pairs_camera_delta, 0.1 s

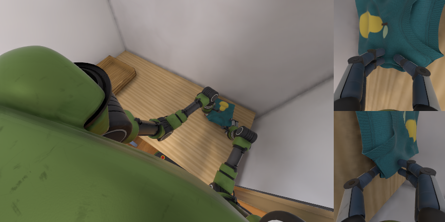R 460 96 830, 27 -40 87, 30 -83 -47, 36, tips 0 -27 145, 12 26 146, -12 26 146. L 336 -13 862, 52 9 85, -41 90 16, 19, tips 0 18 145, 12 -18 147, -12 -18 147. Base. Camera 838, 0 -45 -89

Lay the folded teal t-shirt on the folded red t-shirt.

R: position x=+1 y=-1 z=-2 rotation rx=-0.1 ry=+0.0 rz=+0.1 grip=-9 thumb thumb_x=+0 thumb_y=+5 thumb_z=+0 index index_x=+0 index_y=-4 index_z=+0 middle middle_x=+0 middle_y=-5 middle_z=+0 | L: position x=+0 y=+1 z=+1 rotation rx=+0.1 ry=+0.0 rz=+0.0 grip=+4 thumb thumb_x=+0 thumb_y=+3 thumb_z=+1 index index_x=+0 index_y=+0 index_z=+0 middle middle_x=+0 middle_y=+0 middle_z=+0 | base forward=+0 left=+0 turn_left=+0.0
